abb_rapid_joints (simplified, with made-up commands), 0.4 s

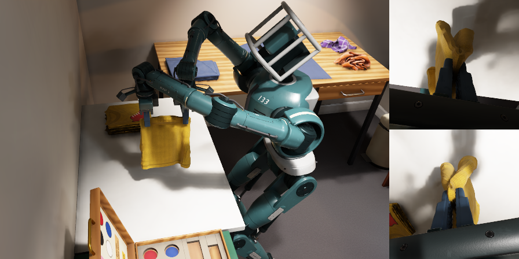R joints 135 9 -114 91 135 -78 71, 403 11 284, 1 1 -100, 6 100 1, 7. L joints 114 -1 -103 48 116 -98 -137, 546 2 284, -1 2 -100, -8 -100 -1, 7. Torso joints 351. Base. Camera 637 1060 1100, -20 -76 -63, -97 22 4
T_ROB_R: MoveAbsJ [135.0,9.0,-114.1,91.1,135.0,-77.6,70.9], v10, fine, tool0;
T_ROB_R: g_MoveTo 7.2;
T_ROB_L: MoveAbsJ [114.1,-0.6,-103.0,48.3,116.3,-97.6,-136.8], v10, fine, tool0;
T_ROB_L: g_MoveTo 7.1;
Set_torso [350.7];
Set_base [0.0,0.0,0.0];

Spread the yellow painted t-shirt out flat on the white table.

T_ROB_R: MoveAbsJ [135.1,9.2,-114.1,91.3,135.1,-77.5,71.0], v200, fine, tool0;
T_ROB_R: g_MoveTo 5.4;
T_ROB_L: MoveAbsJ [114.2,-0.7,-102.9,48.4,116.3,-97.7,-136.7], v300, fine, tool0;
T_ROB_L: g_MoveTo 4.6;
Set_base [14.7,-51.3,-3.6];
